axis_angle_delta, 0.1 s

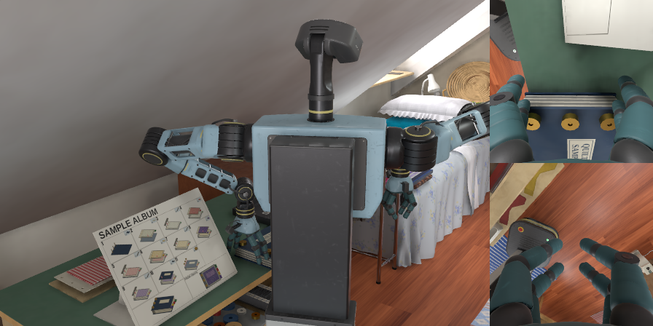R 469 -211 143, 0 0 -100, 42 -91 0, 20, tips 19 -18 131, 19 18 131, -19 18 131, -19 -18 131. L 274 261 47, 3 -1 -100, 44 90 0, 112, tips 19 66 131, 19 -66 131, -19 -66 131, -19 66 131. Base. Camera -1304 -157 850, 93 24 -29, 25 -97 -3

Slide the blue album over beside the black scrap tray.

right position: 0.0 0.0 0.0; thumb: 0.0 0.0 0.0; index: 0.0 0.0 0.0; middle: 0.0 0.0 0.0; ring: 0.0 0.0 0.0
left position: 3.6 -1.6 0.0; rotation: -0.27 -0.96 -0.11 0.2; thumb: 0.0 -0.1 0.0; index: 0.0 0.0 -0.1; middle: 0.0 0.0 0.0; ring: 0.0 0.0 0.0
base: 0.0 0.0 0.0
